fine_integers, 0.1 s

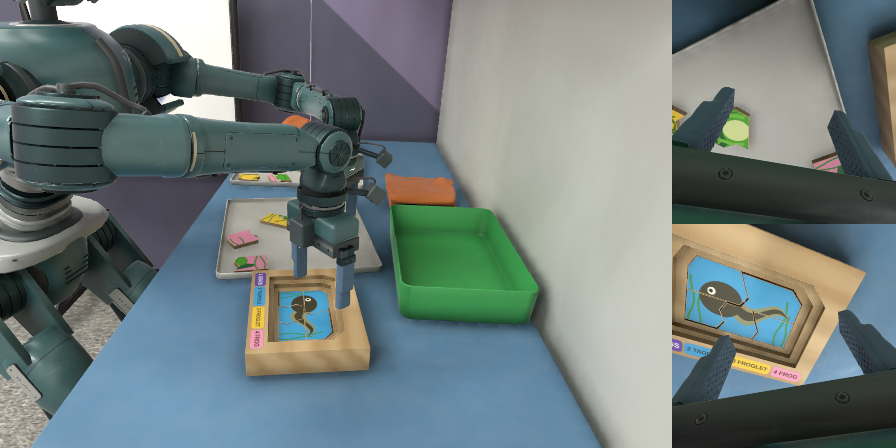R 521 -89 111, 0 0 -100, 81 -58 0, 95. L 477 186 97, 1 0 -100, -22 -98 0, 86. Base. Camera 702 -694 498, -23 88 -42, 96 27 3
52102,-8877,11149,-27945,-14307,31,9454,47745,18635,9663,31210,-3498,207,8636,0,0,0

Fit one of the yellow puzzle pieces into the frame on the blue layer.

50134,-5108,10549,-27916,-14307,39,9454,46887,25260,10063,30909,-5950,58,8636,-1,0,0
